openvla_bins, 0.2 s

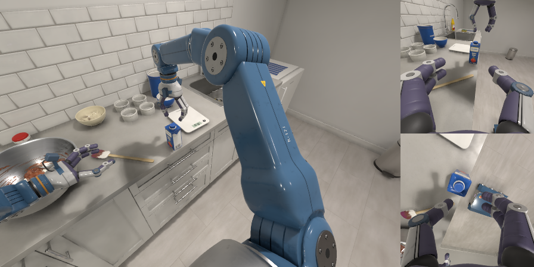R -111 -78 691, 1 77 64, 94 20 -27, 53, tips 0 -35 146, 12 34 147, -12 35 147. L -338 76 565, 58 -41 71, 81 40 -43, 80, tips 0 49 145, 12 -48 146, -12 -48 146. Camera 614, 1 -74 -68

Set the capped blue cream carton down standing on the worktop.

132 124 116 128 128 128 105 128 128 128 128 128 128 128 128 128 128 128 128 128 128 128 163 128 128 128 128 128 128 128 128 128
